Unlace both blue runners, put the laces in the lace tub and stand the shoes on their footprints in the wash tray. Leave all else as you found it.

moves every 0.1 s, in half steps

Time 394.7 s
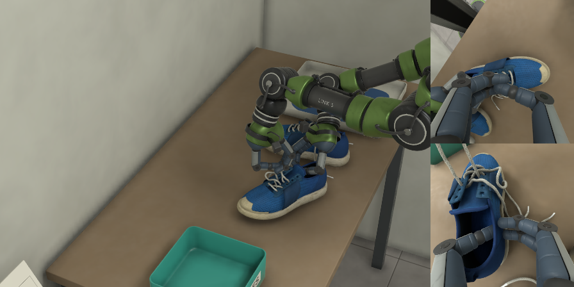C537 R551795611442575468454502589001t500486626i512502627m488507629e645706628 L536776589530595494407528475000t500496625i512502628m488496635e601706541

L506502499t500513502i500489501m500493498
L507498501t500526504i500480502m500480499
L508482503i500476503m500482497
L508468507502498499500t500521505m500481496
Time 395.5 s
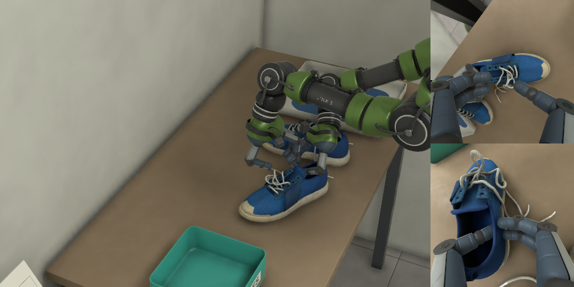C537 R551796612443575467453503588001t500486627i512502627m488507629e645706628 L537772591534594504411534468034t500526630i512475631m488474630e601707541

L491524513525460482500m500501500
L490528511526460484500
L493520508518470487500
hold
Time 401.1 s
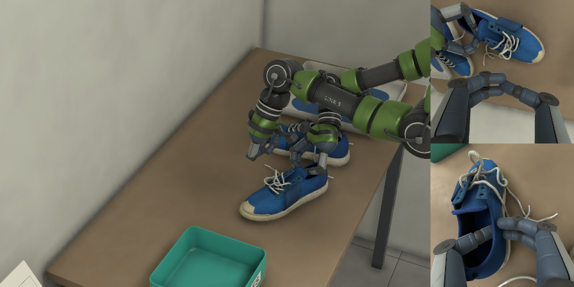C537 R552796612443575467453503588001t500486627i512501627m488507630e645706628 L528766596504594534437529428000t500504629i512497630m488496630e605708537

Lt500499500m500501500
Lt500501501i500499500m500500499
Lt500501500m500500499
Lt500501500m500500499
hold
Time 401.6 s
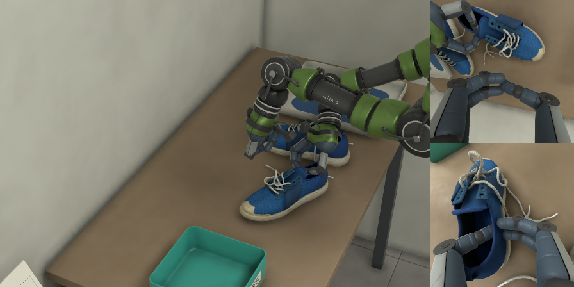C537 R552796612443575467453503588001t500486627i512501627m488507630e645706628 L527765597504594534437529428000t500504629i512496630m488496631e604708538

Lt500499500i500501500m500501500
hold
hold
Lm500501499
Lt500501500
hold
Lt500501500
Lt500499500
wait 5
L509512496499512494500t500501500i500499500m500500499
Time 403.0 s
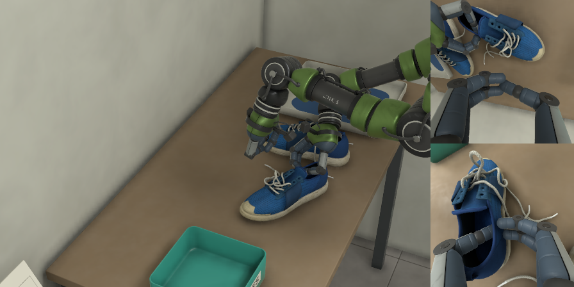C537 R552796612443575467453503588001t500486627i512501627m488507630e645706628 L527765597504594534437529428000t500504629i512496631m488496631e604708538

L518522492499522487500t500507501i500493500m500494500
L526532490500530480500t500516501i500488500m500488500
L528534490499534478500t500520501i500484500m500484500
L528536490499534478500t500516500i500484500m500483500
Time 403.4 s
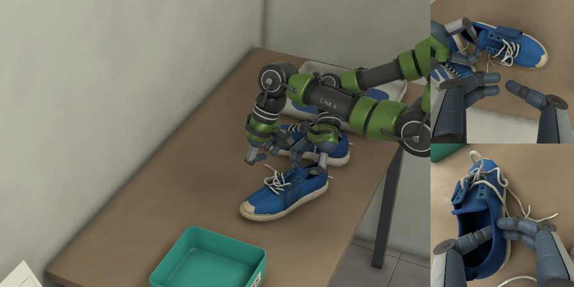C537 R552796612443575467453503588001t500486627i512501627m488507630e645706628 L531769595517593532430534437014t500517630i512487631m488487631e603708538

L528536490499534478500
L530536489501534478500
L528534490502532479500i500497500
L521524493500524485500
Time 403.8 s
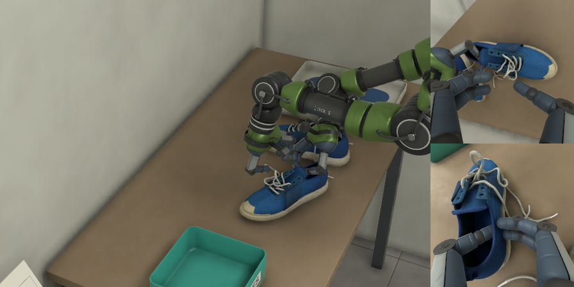C537 R552796612443575467453503588001t500486627i512501627m488507630e645706628 L536775594534590528424543451034t500526630i512476631m488475631e601707538

hold
hold
L502502499
hold
hold
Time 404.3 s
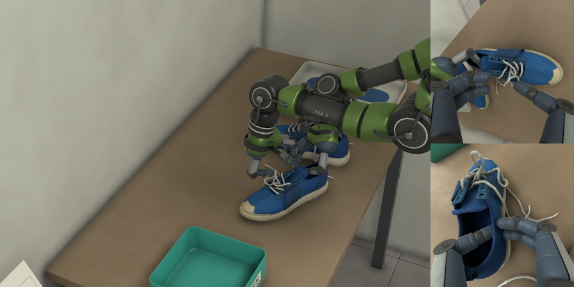C537 R552796612443575467453503588001t500486627i512501627m488507630e645706628 L537777593538589525423546455034t500526630i512475631m488475631e600707539

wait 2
L496502502499514507500t500495500i500505500m500505500
L494506505495530513500
L492510506493542519500t500495500i500505500m500505500
L492512506491544519500t500495500i500505500m500505500
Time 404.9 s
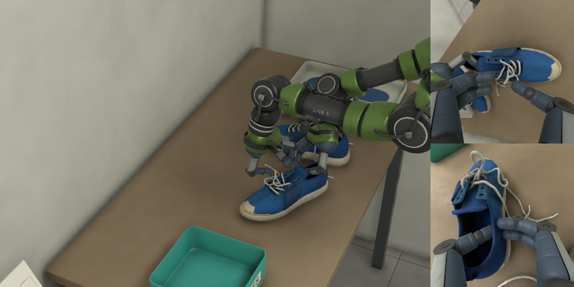C537 R552796612443575467453503588001t500486627i512501627m488507630e645706628 L536778594536591519416541464026t500522630i512479631m488479631e600707540

L496518506492538517500t500495500i500505500m500505500
L501524506495530513500t500495498i500503499m500503499
L506534504497518508500t500498500i500502500m500503500
L511538504m500501500
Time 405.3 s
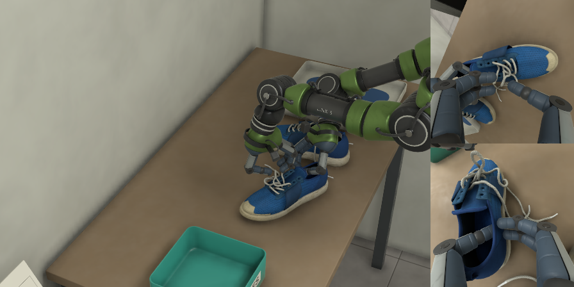C537 R552796612443575467453503588001t500486627i512501627m488507630e645706628 L536781594532594509408533479016t500517629i512483630m488483630e601707541

L510530502
hold
hold
hold
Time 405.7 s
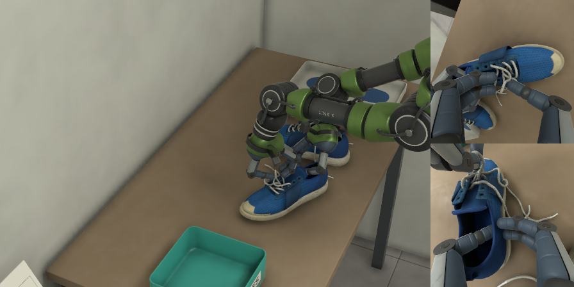C537 R552796612443575467453503588001t500486627i512501627m488507630e645706628 L537785595531595509407532480016t500517630i512484631m488484630e601707541

hold
Lt500496500i500504500m500504500
Lt500495500i500505500m500505500
Lt500495500i500505500
Lt500495500i500505500m500505500
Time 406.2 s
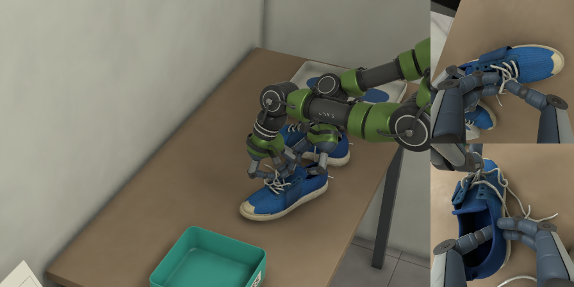C537 R552796612443575467453503588001t500486627i512501627m488507630e645706628 L537785595531595509407532480008t500513630i512488631m488488630e601707541

Lt500495500i500505500m500505500
Lt500495500i500505500m500505500
Lt500495500i500505500m500505500
Lt500495500i500505500m500505500
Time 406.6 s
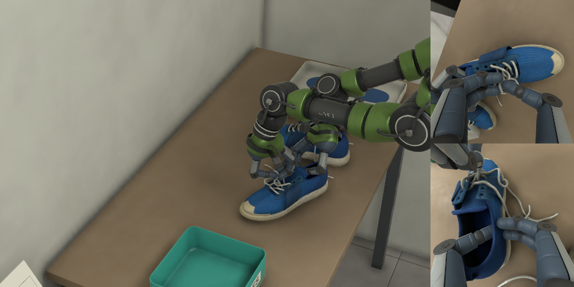C537 R552796612443575467453503588001t500486627i512501627m488507630e645706628 L537785595531595509407532480000t500507630i512493631m488493631e601707541

Lt500495500i500505500m500505500
Lt500495500i500505500m500506500
Lt500497499i500502499m500504499
Lt500492494i500506496m500507495
Lt500485488i500511492m500512491
Lt500481484i500514490m500515489
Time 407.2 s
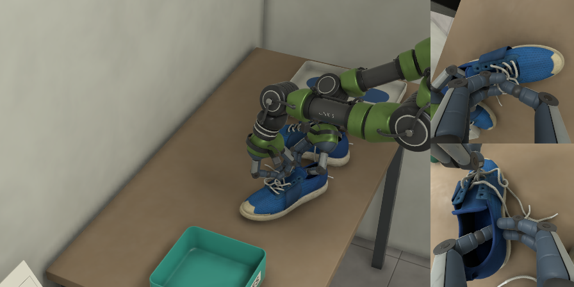C537 R552796612443575467453503588001t500486627i512501627m488507630e645706628 L537785595531595509407532480000t500503629i512498630m488495631e601707541

Lt500483486
Lt500485488i500512492m500514492
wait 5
L500498496502500499500
L500494491505498496500
L500490485507498492500
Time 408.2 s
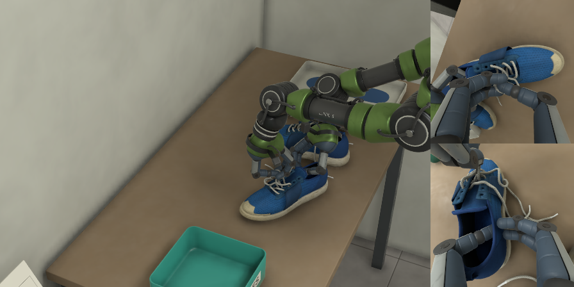C537 R552796612443575467453503588001t500486627i512501627m488507630e645706628 L537785594531594509408533480000t500501628i512499629m488497630e602707540

L499486478511498491500
L498484472512496488500
L499484468514496487500
L500484465514496487500
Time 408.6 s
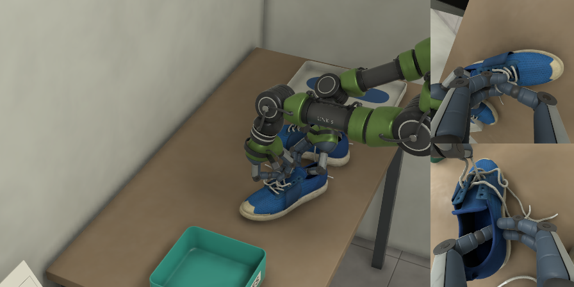C537 R552796612443575467453503588001t500486627i512501627m488507630e645706628 L537783591537592516410540481000t500501628i512499629m488497631e602707538

L499484463512496488500
L498482466510496489500
L494480468509496491500
L491478471507498492500m500513490
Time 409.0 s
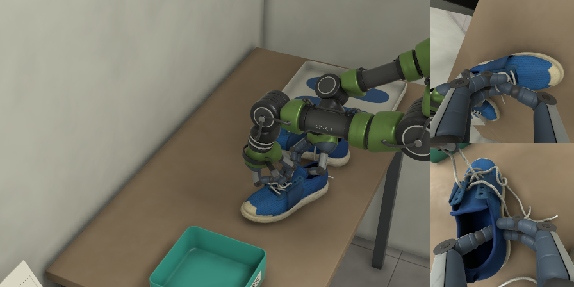C537 R551796611442574467452501588000t500486626i512501626m488507629e645706628 L538781586543588522413547482000t500501628i512499629m488497632e603708535

L488474474506498495500i500512493m500514489
L484470479
L482466480504498498500t500486488
L480464480504498498500
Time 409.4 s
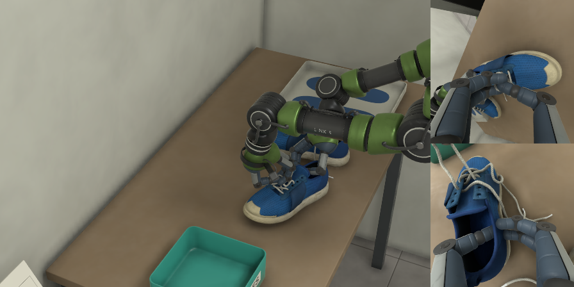C537 R551795611441574467452500588000t500487625i512500625m488507629e646706628 L537779583545586524415550483000t500501629i512499630m488496634e602708534

L478464481t500485487m500515487
L479470483502498499500i500513492m500516486
Lt500487489m500518483
hold
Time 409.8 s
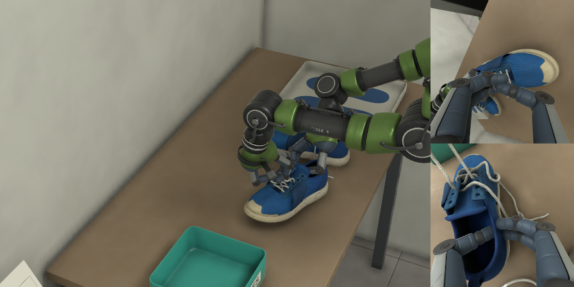C537 R551795611442574466452502587000t500487625i512499625m488506630e645706628 L536776582547585525416552483000t500498627i512500629m488494637e602708534

hold
L490484492
hold
hold
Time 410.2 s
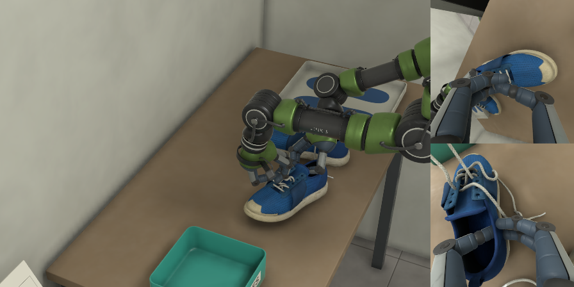C537 R551795611442574466452502588000t500486626i512499626m488506630e644706628 L535776581547585525416552483000t500497627i512501629m488494637e601708533

hold
hold
hold
hold
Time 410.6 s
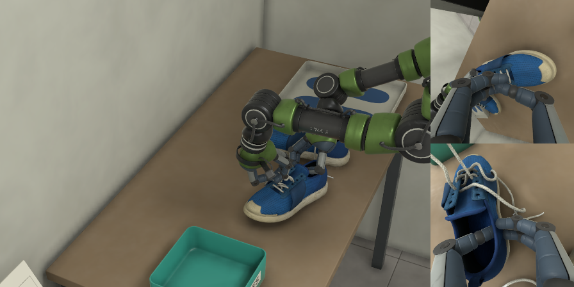C537 R550795611442575467453502588000t500486626i512500626m488506630e644706628 L535775581547585526416552482000t500497626i512501629m488495636e601708533

Lt500489491
Lm500517485
hold
hold
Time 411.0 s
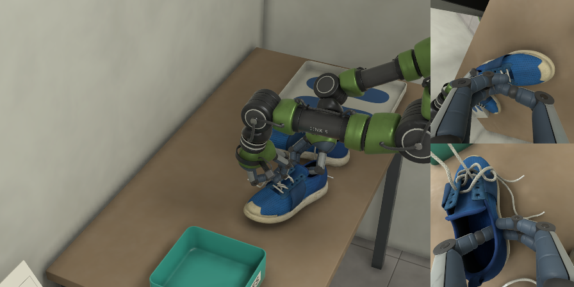C537 R551795611442575467453503588000t500486626i512500626m488507630e645706628 L535775581547585526416551482000t500497626i512501629m488495635e601708533

hold
hold
hold
hold
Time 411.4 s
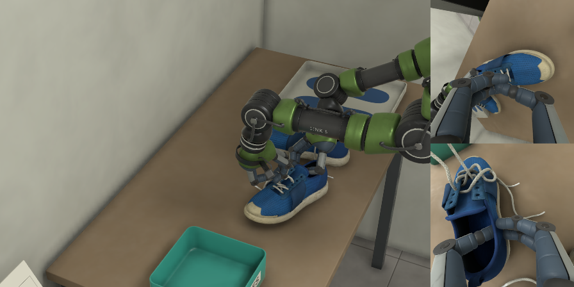C537 R551795611442575467453503588000t500486626i512500626m488507630e645706628 L535775581547585526416551482000t500497626i512502629m488495635e601708533

hold
L495492502
L490490507
L487486510
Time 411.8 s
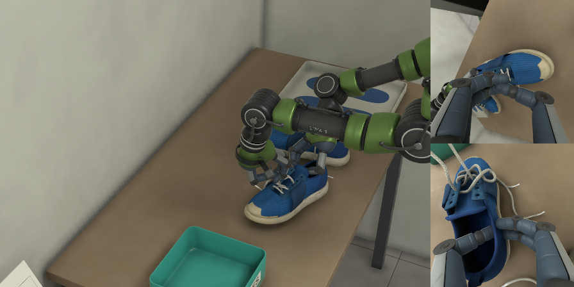C537 R551795611443575467453503588000t500486626i512500626m488507630e645706628 L534775581547585526416551482000t500497626i512502629m488495635e601708534

L483484512
L481484515
L480484518
L478484519
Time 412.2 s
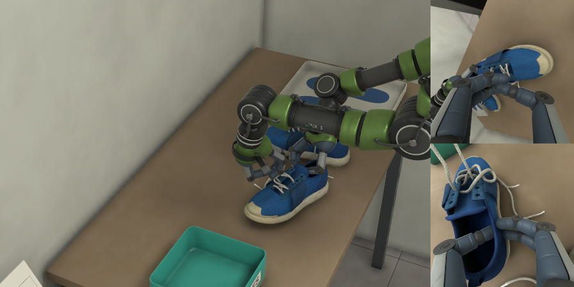C537 R551795611442575467453503588000t500486626i512500626m488507630e645706628 L532774583547585526416552483000t500497626i512502629m488495635e598707535

L479486521
L477486521
L476486520
L475482518
